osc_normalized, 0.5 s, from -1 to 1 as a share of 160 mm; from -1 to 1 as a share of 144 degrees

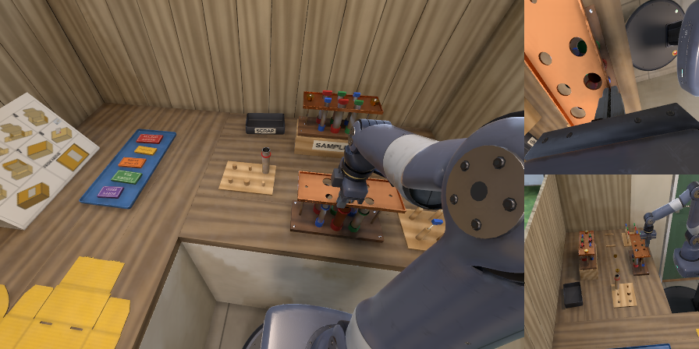R 408 13 188, 0 0 -100, -100 -3 0, 2. Base. Camera 18 167 702, 66 11 -74, 17 -99 0

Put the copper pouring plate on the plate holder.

[0.000, -0.002, 0.025, 0.000, 0.000, 0.000, 1.00, 0.000, 0.000, 0.000]
